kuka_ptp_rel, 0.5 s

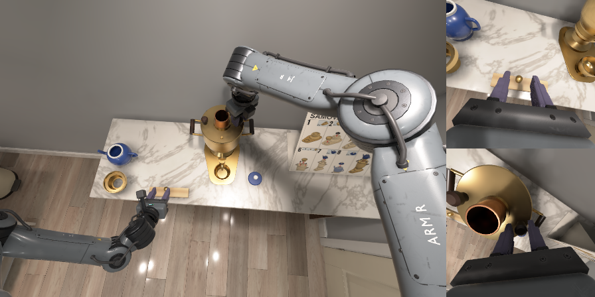R joints 96 -4 -129 59 -57 25 -64, 583 -25 264, 0 0 -100, 66 -75 0, 32. L joints 37 53 -123 111 60 -52 -118, 330 257 94, 70 3 -71, 4 -100 0, 44. Torso joints 568. Base. Head 5 69. Camera 216 4 915, 36 3 -93, 8 -100 0

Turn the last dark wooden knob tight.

R: PTP_REL {A1 -0.84, A2 0.15, A3 1.32, A4 -0.87, A5 -1.43, A6 -0.78, A7 -3.81}
R: GRIP(0.0)
L: PTP_REL {A1 -0.09, A2 -0.11, A3 0.02, A4 -0.29, A5 -0.13, A6 0.08, A7 0.22}
SET_torso({t1 1.5})
